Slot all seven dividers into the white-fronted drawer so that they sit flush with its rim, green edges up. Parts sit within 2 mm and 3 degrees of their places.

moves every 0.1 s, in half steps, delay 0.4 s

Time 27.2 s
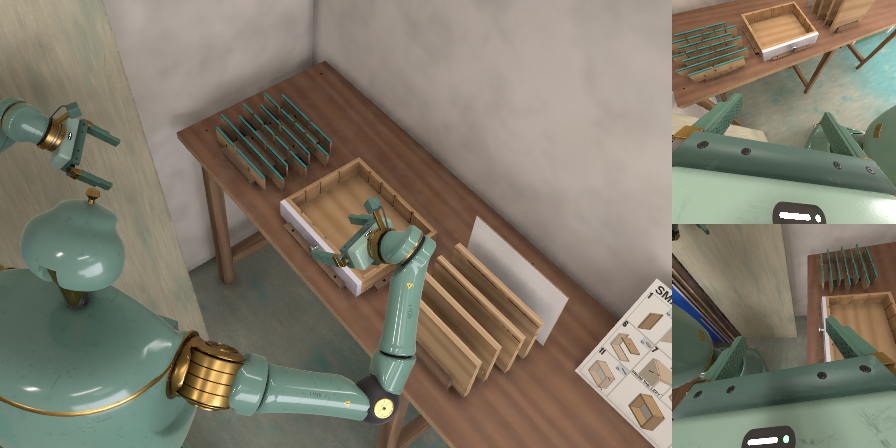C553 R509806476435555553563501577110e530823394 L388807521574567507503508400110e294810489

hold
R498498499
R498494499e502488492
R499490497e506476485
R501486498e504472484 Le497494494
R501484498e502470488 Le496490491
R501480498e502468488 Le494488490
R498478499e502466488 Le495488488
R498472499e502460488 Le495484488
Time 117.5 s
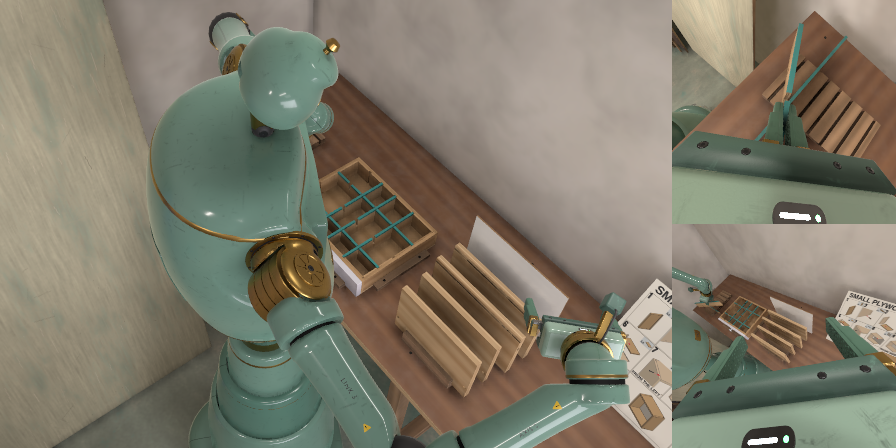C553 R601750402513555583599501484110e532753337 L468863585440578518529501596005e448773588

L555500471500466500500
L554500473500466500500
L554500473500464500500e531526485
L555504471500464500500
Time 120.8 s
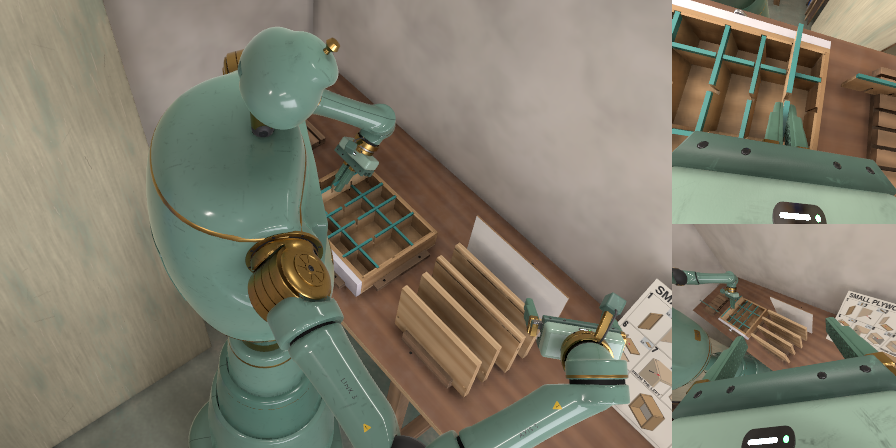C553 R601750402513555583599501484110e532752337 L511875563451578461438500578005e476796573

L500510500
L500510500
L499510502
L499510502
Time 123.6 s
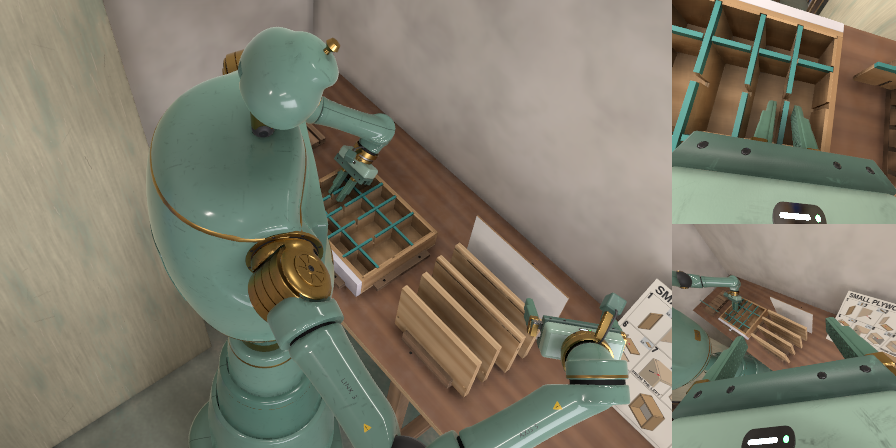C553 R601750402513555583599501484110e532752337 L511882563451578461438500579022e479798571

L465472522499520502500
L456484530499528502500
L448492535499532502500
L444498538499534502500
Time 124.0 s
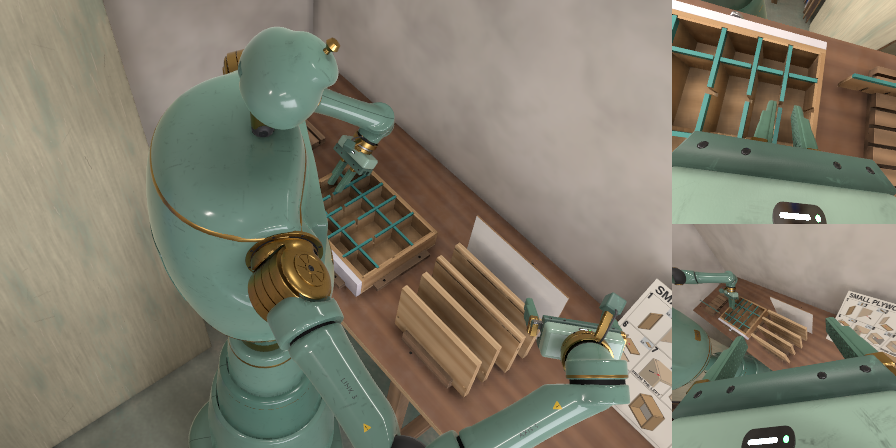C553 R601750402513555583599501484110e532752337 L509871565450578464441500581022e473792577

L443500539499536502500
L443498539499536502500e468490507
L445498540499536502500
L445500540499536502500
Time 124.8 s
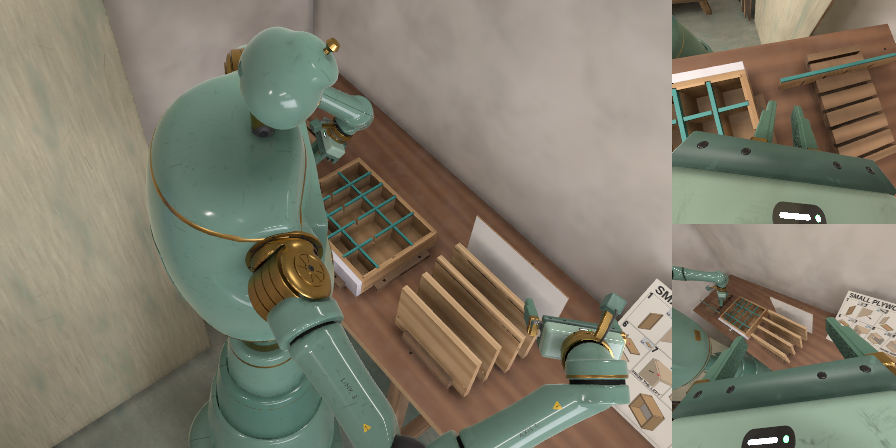C553 R601750402513555583599501484110e532752337 L486868581437577491487501599022e459785583

L448500540500536500500
L449500538502536501500
L447498537501536503500
L449498538499536502500
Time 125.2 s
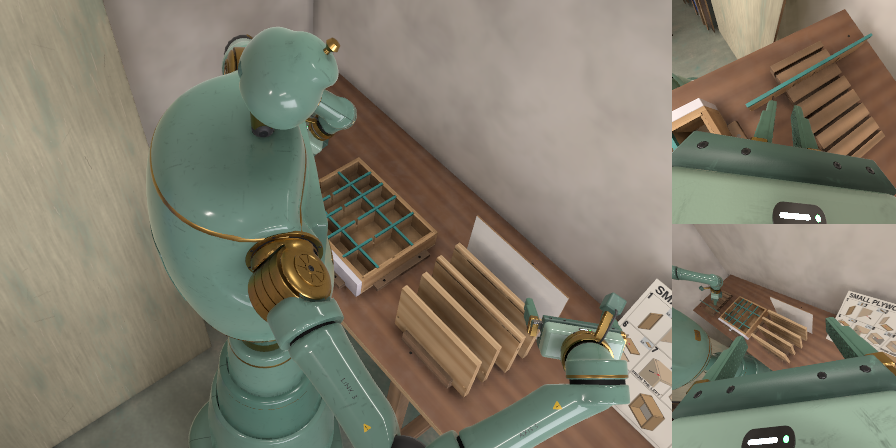C553 R601750402513555583599501484110e532752337 L474868590436577509515501599022e452778586

L449500538500536500500
L450502536500534500500
L449504538500534500500
L453508535500534500500
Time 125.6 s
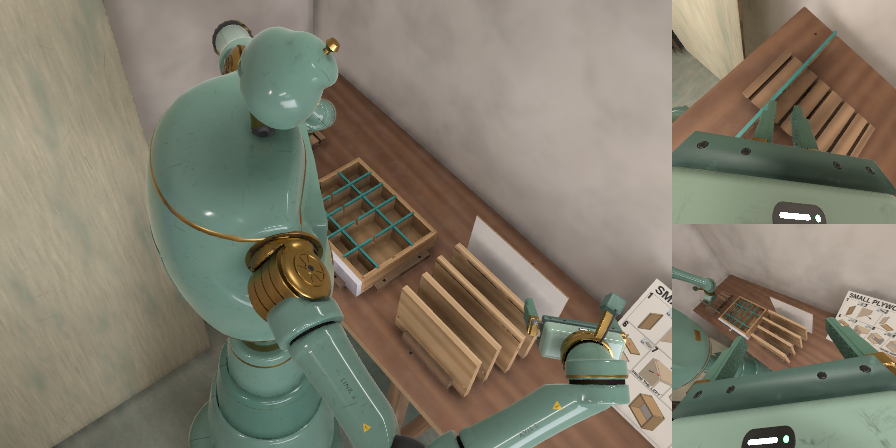C553 R601750402513555583599501484110e532752337 L462868598441576527542501591022e447770589

L460510530502530501500
L465510526502524501500
L475510520500518500500
L484508512500512500500
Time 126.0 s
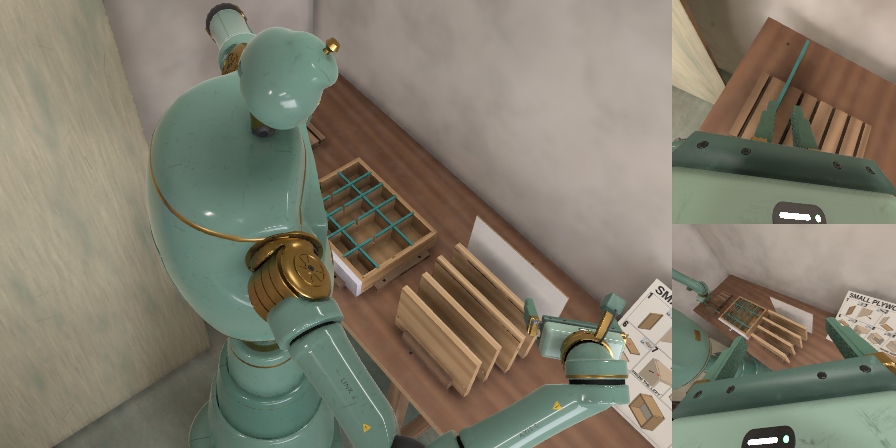C553 R601750402513555583599501484110e532752337 L451868607450576542565501576022e445762591

L493504505500506500500
L497500501
hold
hold
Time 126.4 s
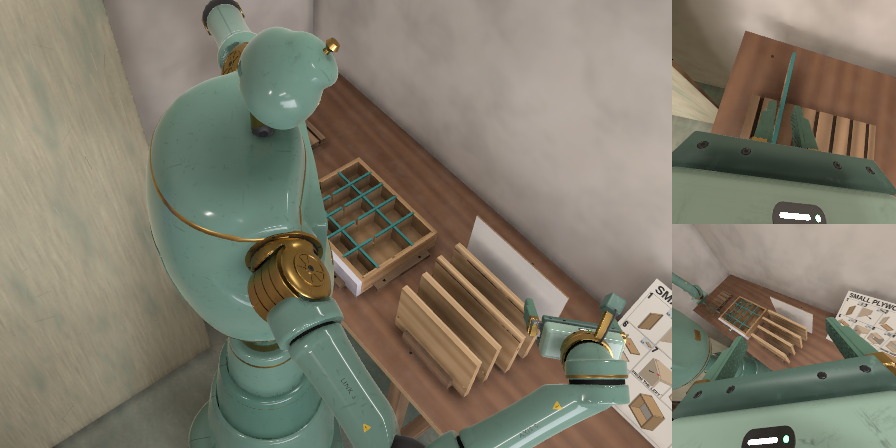C553 R601750402513555583599501484110e532752337 L444871613457575550577502564022e443761591

L499512502
L499526502
L500536500
L500538500503500499500
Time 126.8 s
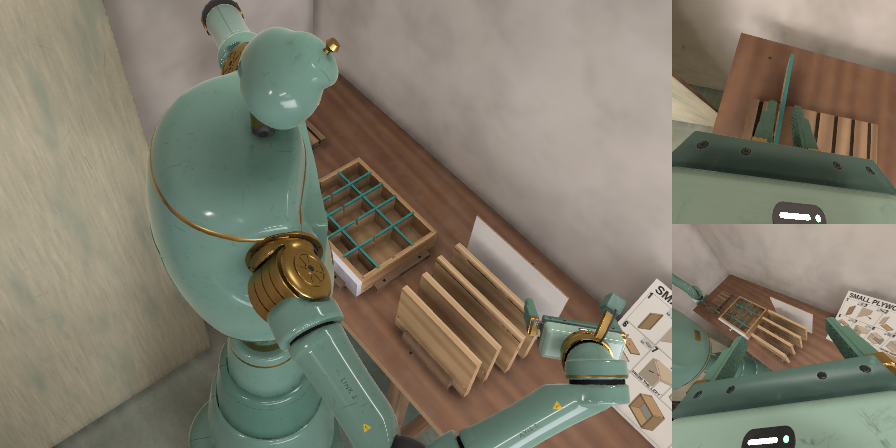C553 R601750402513555583599501484110e532752337 L444871613458575551578502562022e443761591

L500534500
L500526500
L502516501
L502508501
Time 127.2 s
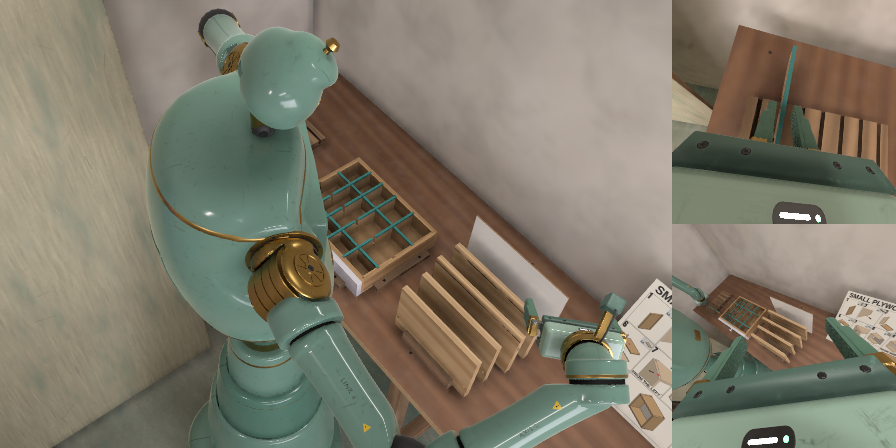C553 R601750402513555583599501484110e532752337 L443878613458575551578501563022e441769587

hold
hold
L498498499500500500478
hold
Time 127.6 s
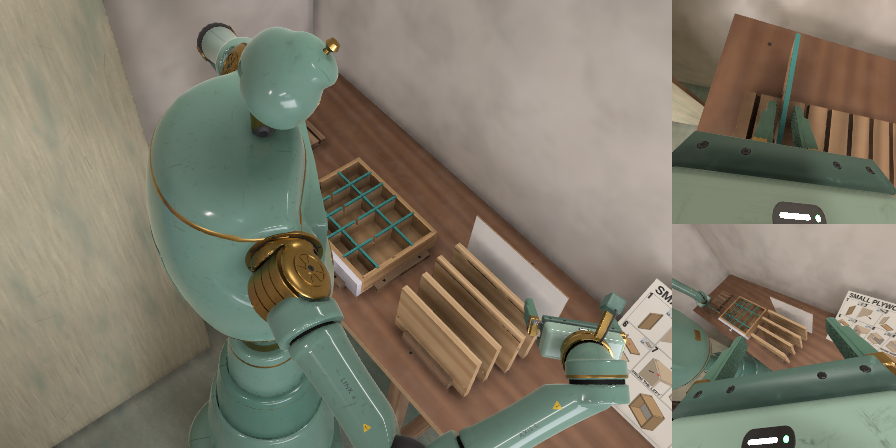C553 R601750402513555583599501484110e532752337 L443883613458575551578501563022e440774585

hold
hold
hold
L500500500
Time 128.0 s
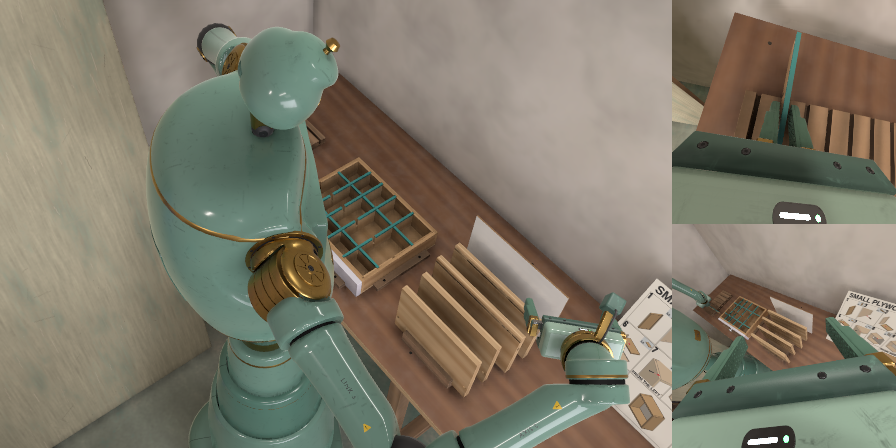C553 R601750402513555583599501484110e532752337 L443883613458575551578501563006e440774585

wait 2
L500488500
L500474500
L500458500
L498444499
L498440499
L499444497499500502500
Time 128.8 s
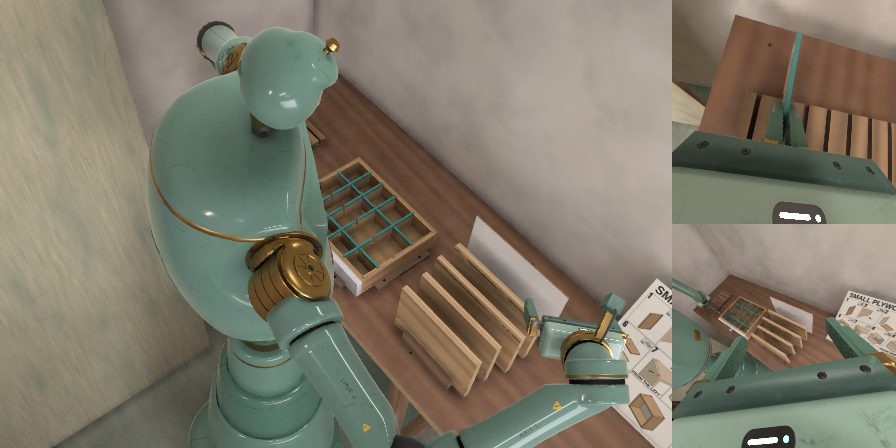C553 R601750402513555583599501484110e532752337 L443880613458575551578501563005e440771586

L506456494499504502500
L512468491499512502500
L519480487500520500500
L526488482500526500500
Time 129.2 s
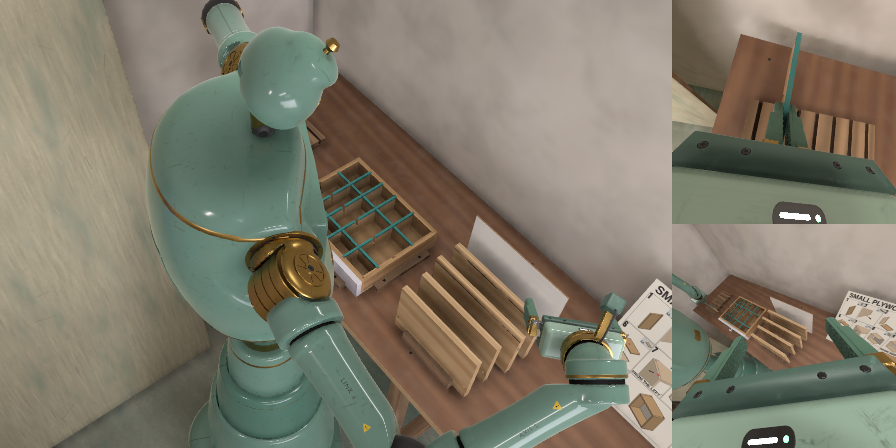C553 R601750402513555583599501484110e532752337 L444867613458575551578501562005e445757593

L532494476500532500500
L537498475501534498500
L540500474499536497500
L540500474498536499500
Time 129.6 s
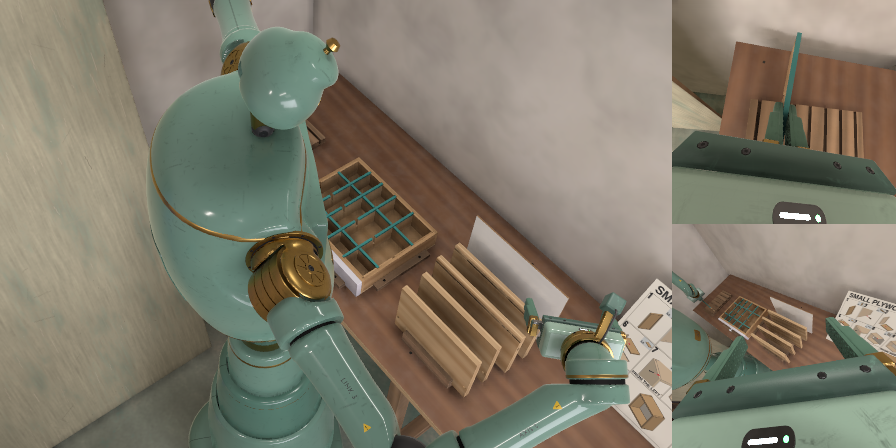C553 R601750402513555583599501484110e532752337 L448862610466575557586501551005e448753595

L539500471500536500500
L538500473501536498500
L539500471501538498500
L539500471500536500500
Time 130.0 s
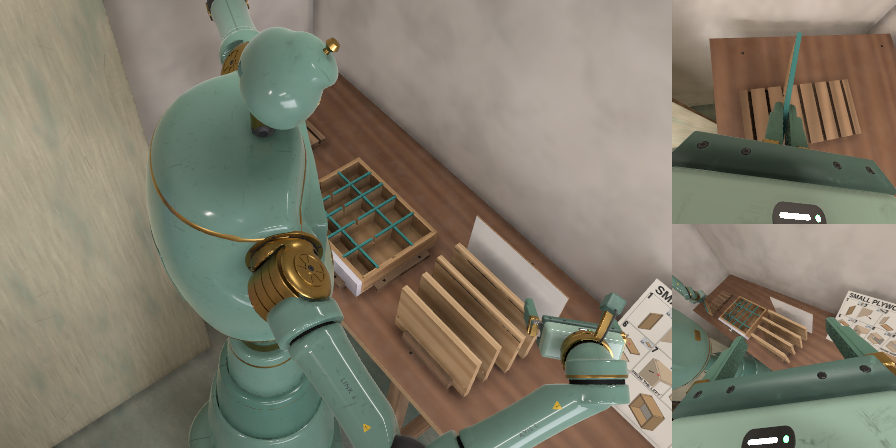C553 R601750402513555583599501484110e532752337 L457862604482576563597501525005e446755594

L539500471500536500500
L539500471498538499500
L537500470498536499500
L538500469500536500500
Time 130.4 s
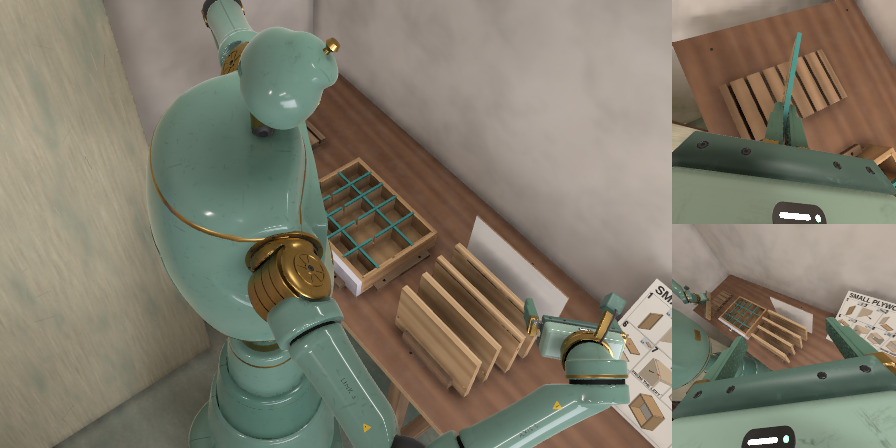C553 R601750402513555583599501484110e532752337 L465862598501575566600502497005e443758592

L538500469501536498500
L538498469499536497500
L538498469498536499500
L538500469500536500500
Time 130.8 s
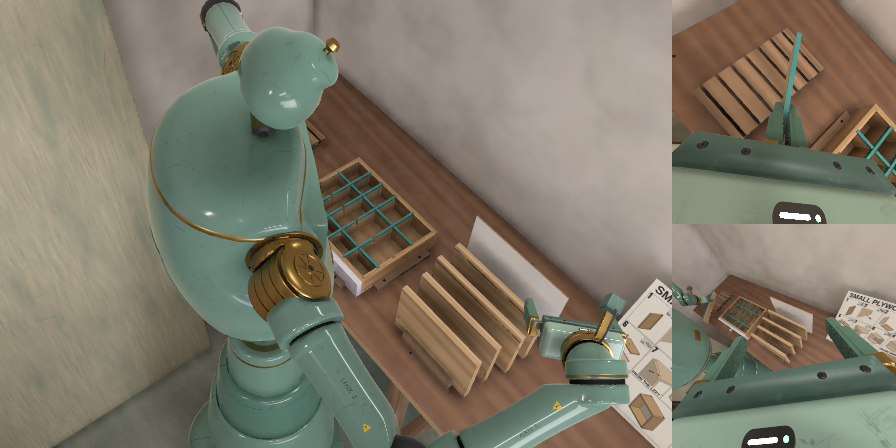C553 R601750402513555583599501484110e532752337 L474863591519576563595502469005e442761591

L536500468500538500500
L536500468500536500500
L536500468500536500500
L537498466498536499500
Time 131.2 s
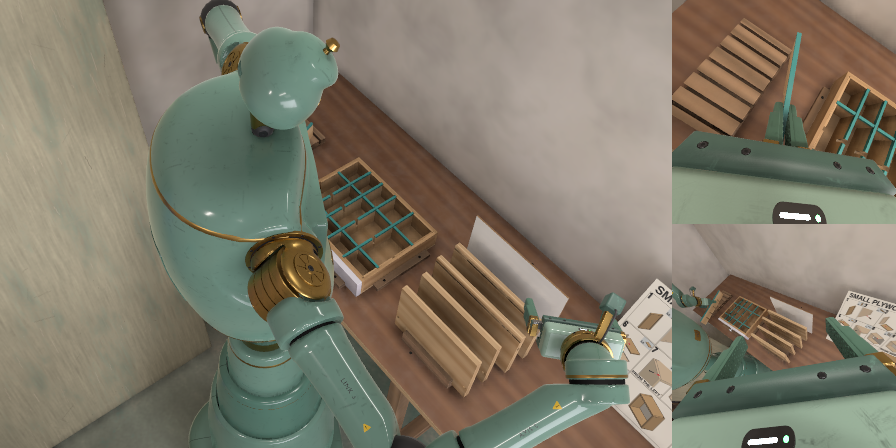C553 R601750402513555583599501484110e532752337 L483863584536575555583502444005e443762591

L536498468498536499500
L536500468500538500500
L535500467500538500500
L534498464500536500500
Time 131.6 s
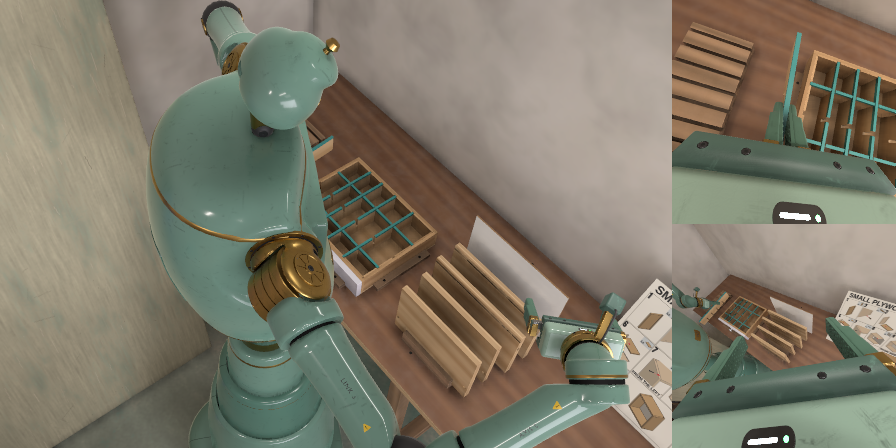C553 R601750402513555583599501484110e532752337 L491863577550576543564502423005e444762591

L534498464500536500500
L536500465497536501500
L535500467497536501500
L533500466500538500500
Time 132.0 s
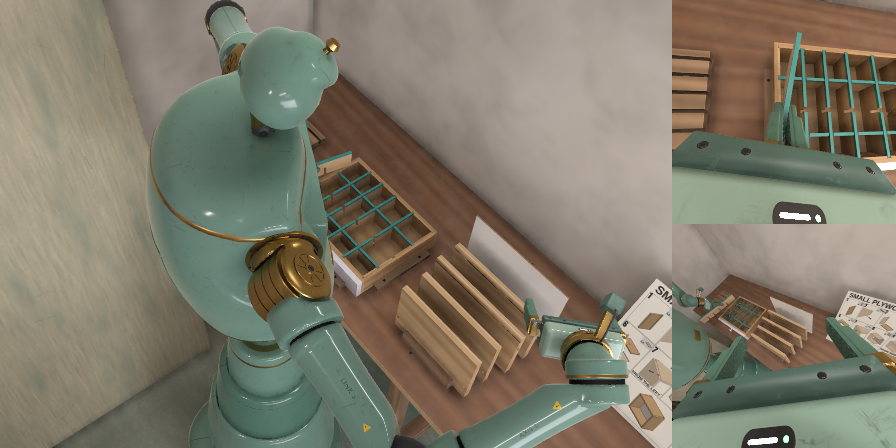C553 R601750402513555583599501484110e532752337 L500863569559576527539502408005e446763591

L533498466500538500500
L533498466500536500500
L530500467500536500500
L530500467500536500500
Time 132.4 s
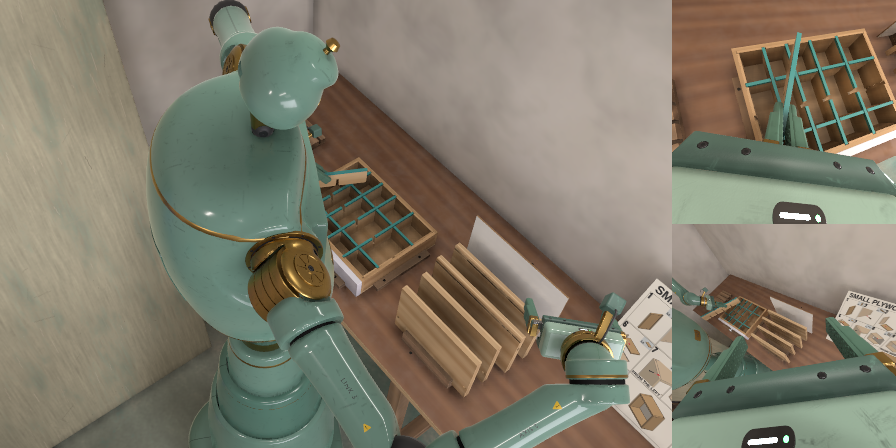C553 R601750402513555583599501484110e532752337 L508864561564576509512502401005e448763592

L531498465500536500500
L531498465500536500500
L530498467500536500500
L530500467499536502500
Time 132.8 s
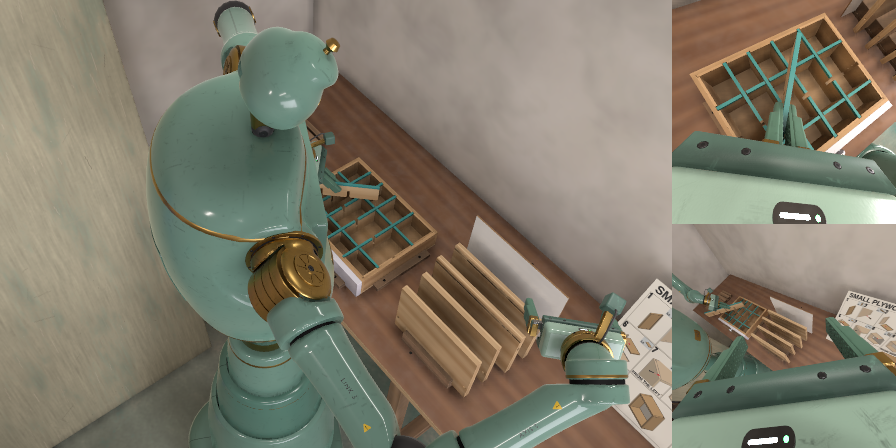C553 R601750402513555583599501484110e532752337 L515864554564576491484502401005e451764592

L528504467499536502500
L528506467500536500500
L529508466500536500500
L526510466500536500500
